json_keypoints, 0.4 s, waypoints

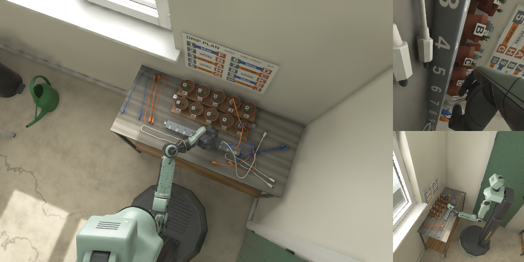R 560 -123 68, 13 -93 -34, 99 10 12, 13, tips 22 34 129, 23 79 131, 8 52 89, -14 48 80. Base. Camera 231 -148 1519, 22 10 -97, 38 -92 0
{"arm": {"points": [544.7, -11.2, 109.1, 544.0, -124.3, 65.8, 576.7, -121.1, 69.7], "thumb": [22.1, 33.5, 128.5], "index": [23.5, 78.8, 130.7], "middle": [8.2, 52.5, 89.4], "ring": [-13.5, 48.4, 79.6]}, "base": [0.0, 0.0, 0.000]}

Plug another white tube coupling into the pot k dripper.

{"arm": {"points": [582.4, -20.9, 178.5, 572.0, -120.3, 110.1, 601.3, -127.3, 123.9], "thumb": [22.2, 33.8, 128.6], "middle": [8.2, 52.9, 89.0], "ring": [-13.5, 48.4, 79.7]}}
